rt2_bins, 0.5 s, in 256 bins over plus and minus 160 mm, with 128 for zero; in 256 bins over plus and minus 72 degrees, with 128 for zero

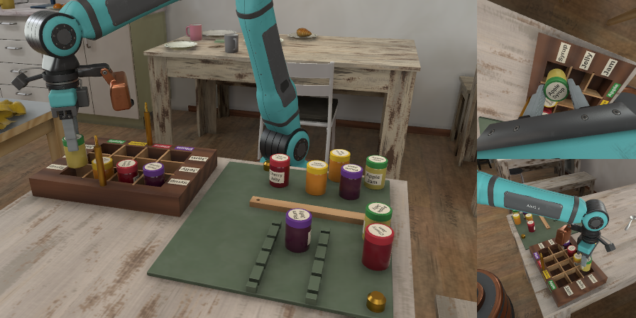R 761 -231 113, -1 0 -100, -76 -65 0, 43. Camera 1388 471 467, -82 -40 -42, -44 90 -1

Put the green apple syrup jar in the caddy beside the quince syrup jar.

0 127 129 128 128 128 128 165
